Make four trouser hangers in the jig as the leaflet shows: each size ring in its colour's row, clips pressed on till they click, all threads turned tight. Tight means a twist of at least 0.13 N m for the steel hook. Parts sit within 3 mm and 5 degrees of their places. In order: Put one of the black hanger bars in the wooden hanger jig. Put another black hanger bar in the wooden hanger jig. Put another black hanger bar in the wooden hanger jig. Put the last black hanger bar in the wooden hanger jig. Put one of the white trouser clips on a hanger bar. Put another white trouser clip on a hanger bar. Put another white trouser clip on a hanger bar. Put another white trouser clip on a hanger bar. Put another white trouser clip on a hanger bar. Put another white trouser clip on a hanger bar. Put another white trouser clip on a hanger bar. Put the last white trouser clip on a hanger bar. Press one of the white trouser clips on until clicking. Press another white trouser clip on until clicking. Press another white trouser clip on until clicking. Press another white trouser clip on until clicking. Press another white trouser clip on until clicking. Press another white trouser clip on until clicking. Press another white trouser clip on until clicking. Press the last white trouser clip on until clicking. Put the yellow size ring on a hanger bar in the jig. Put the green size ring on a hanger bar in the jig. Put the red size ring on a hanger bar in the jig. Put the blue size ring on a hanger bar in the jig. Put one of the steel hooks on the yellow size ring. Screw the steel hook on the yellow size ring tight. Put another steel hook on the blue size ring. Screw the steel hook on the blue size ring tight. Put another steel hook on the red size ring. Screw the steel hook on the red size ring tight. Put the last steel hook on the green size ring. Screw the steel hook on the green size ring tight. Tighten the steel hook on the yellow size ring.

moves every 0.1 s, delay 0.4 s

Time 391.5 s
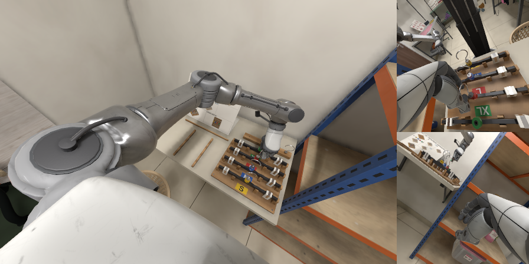C551 R576695194523587544541451577025t515530634i525571635m506572636r489572631e616606153 L579648336506599514532485594006t517465622i518433624m507453580r489457571e504567350 E533551

L497499500501534501500t500501500e511494493
L498496500501507501500
L499493499501481500500
L499489499500460500500
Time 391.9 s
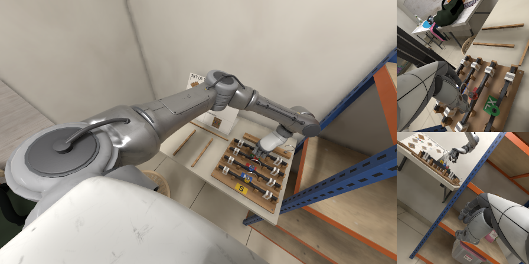C551 R576695194523587544541450576025t515530634i525571635m506572636r489572631e616607153 L579648336515599505592484537006t517465622i518433624m507453580r489457571e515564343 E533551

L499487499499446500500
L499487500499441500500
L499490500499440500500
L500493500499439500500e468500520
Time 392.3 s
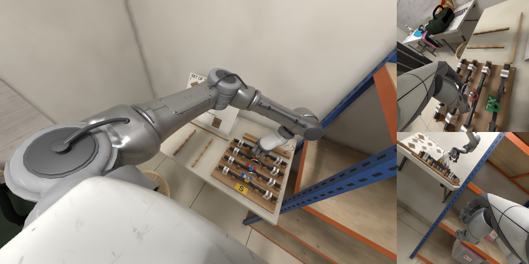C551 R576695194523587544541450577025t515530634i525571635m506572636r489572631e616607154 L579646336515599506591484538007t517466622i518433624m507453580r489457571e517562343 E533551

L499497500499439499500e464499521
L499499501500439499500
L499499501500440499500e463494518
L499499501499443498500
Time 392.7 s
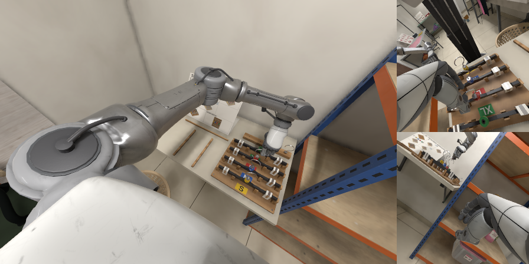C551 R576695194523587544541450577025t515530634i525571635m506572636r489572631e616607153 L579642336504599515530484594007t517466622i518433624m507453580r489457571e507563349 E533551

L499499501499447498500
L497500499499450498500e472508508
L498500498499450499500e469541501
L497500500500449499500e473560493
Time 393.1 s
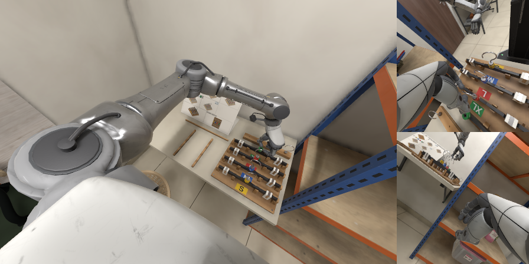C551 R576695194523587544541451577025t515530634i525571635m506572636r489572631e616607153 L580641337491599514446483582007t517466622i518433624m507453580r489457571e492561357 E533551

L497502502501444499500
L498506501501444499500
L499514500501455499500
L499519500501472499500
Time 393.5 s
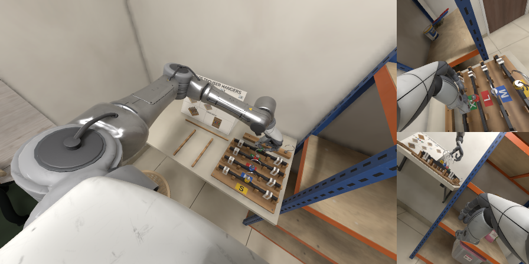C551 R576695194523587544541451577025t515530634i525571635m506572636r489572631e616607153 L579641337484599503404484523007t517466622i518433624m507453580r489457571e480566360 E533551

L498513499501498499500
L498504499501524500500
L499500499501544500500
L499499499500555500500
